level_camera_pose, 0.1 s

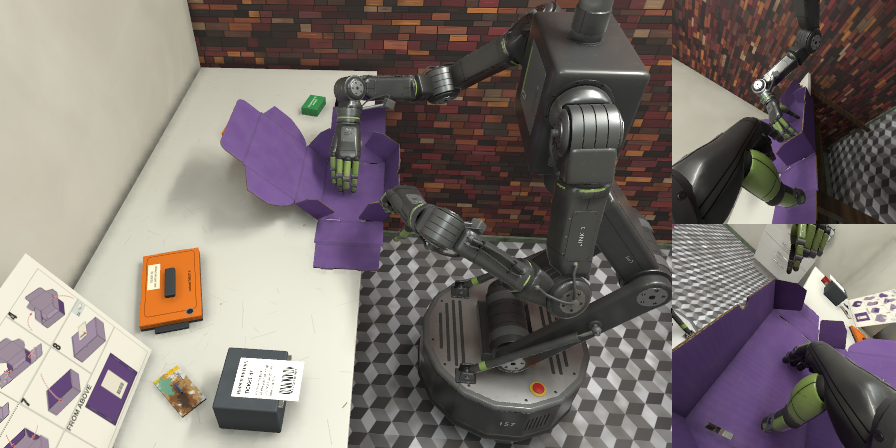R 22 895 1153, -1 100 -1, -8 -1 -100, 88, tips 15 -4 125, 21 97 126, 3 100 124, -12 99 122, -28 99 105. L 111 823 910, -37 85 38, 9 44 -89, 54, tips 15 0 124, 15 -93 126, 6 -44 74, -10 -40 66, -22 -39 60. Base. Camera 1711, -2 68 73, 100 2 0
R506724538499600499492499400088t500500500i500500500m500500500r500500500l500500500 L528706477463585538509544411054t500500500i500500500m500500500r500500500l500500500 B500500500

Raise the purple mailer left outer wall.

R506727539499600500492500400086t500501500i500501500m501498502l500501500 L529707474456584532508539408048t500495497i500503499m500501500
